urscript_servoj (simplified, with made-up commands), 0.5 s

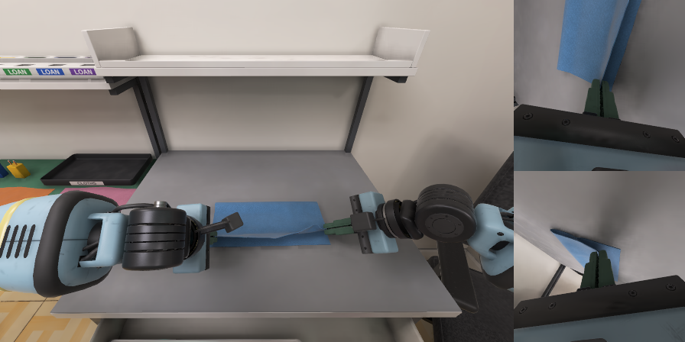R joints 97 58 -66 115 79 -49 128, 558 -169 148, 40 60 -69, -85 -5 -53, 2. L joints 119 38 -91 125 45 -79 1, 537 100 146, 60 -13 -79, -80 -5 -60, 2. Torso joints 264. Base. Head 0 36. Camera 244 0 539, 81 0 -59, 0 -100 0
right: servoj([1.6874, 1.0190, -1.1568, 2.0085, 1.3789, -0.8536, 2.2353])
right: rq_move(251)
left: servoj([2.0690, 0.6610, -1.5940, 2.1735, 0.7914, -1.3845, 0.0198])
left: rq_move(251)
set_torso([0.264])
set_base([0.000, 0.000, 0.0000])
set_head([-0.0012, 0.6272])

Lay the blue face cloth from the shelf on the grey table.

right: servoj([1.6846, 1.0215, -1.1564, 2.0132, 1.3707, -0.8475, 2.2364])
right: rq_move(224)
left: servoj([2.0670, 0.6620, -1.5963, 2.1773, 0.7803, -1.3849, 0.0235])
left: rq_move(227)
set_head([-0.0023, 0.6297])
